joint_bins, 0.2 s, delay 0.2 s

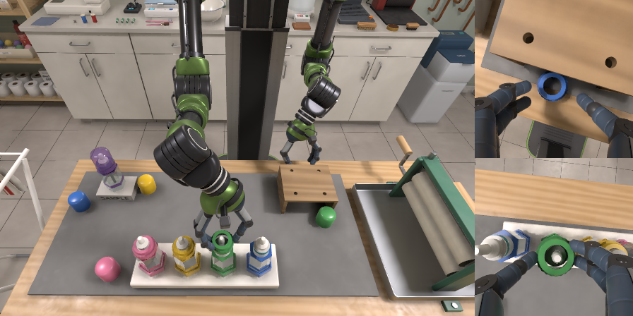R joints -4 38 76 39 -97 87, 733 -106 170, 35 0 -94, 18 -98 6, 41, tips 0 -29 144, 12 27 146, -12 31 146. L joints -10 -19 131 27 -80 107, 410 139 61, 32 13 -94, 21 -98 -6, 59, tips 0 39 145, 12 -37 146, -12 -37 147. Torso joints 671. Base. Camera 988 -83 734, -66 1 -75, 0 100 2

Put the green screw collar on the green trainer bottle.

128 127 128 128 130 127 52 128 128 128 128 128 128 128 128 128 128 128 128 128 128 128 119 128 128 128 128 128 128 128 128 128 128 128 128 128
